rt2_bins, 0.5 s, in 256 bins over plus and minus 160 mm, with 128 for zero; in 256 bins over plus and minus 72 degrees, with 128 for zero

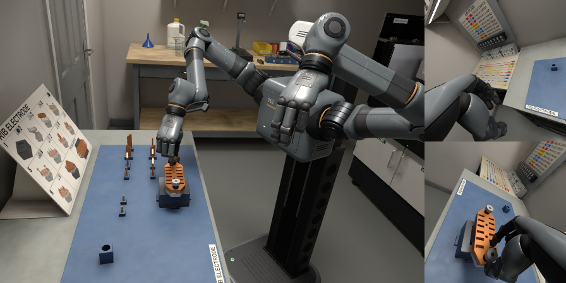R 551 -33 125, -1 0 -100, 74 67 -1, 17, tips 17 23 123, 26 70 125, 6 44 74, -13 40 67. L 473 355 375, -1 0 -100, -88 -47 1, 35, tips 17 -21 124, 26 -72 125, 6 -72 124, -13 -40 67. Base. Camera 938 779 650, -49 -74 -45, -85 51 9

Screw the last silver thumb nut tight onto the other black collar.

0 127 130 128 128 128 206 209 128 128 128 128 128 128 128 128 128 128 128 128 128 128 128 128 128 128 163 128 128 128 128 128 128 128 128 128 128 128 128 128 128 128
